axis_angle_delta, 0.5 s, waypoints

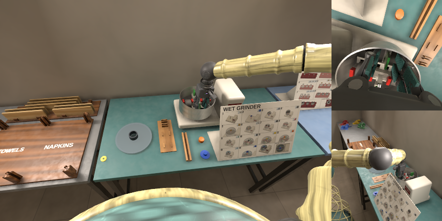R 720 -283 1004, 0 1 -100, -1 100 1, 40. Base. Camera 130 -10 1615, 68 -8 -72, -12 -99 0

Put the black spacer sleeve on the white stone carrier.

position: 0.0 0.0 3.5; rotation: -0.79 -0.57 0.22 0.1; gripper: 4.0
base: 0.0 0.0 0.0
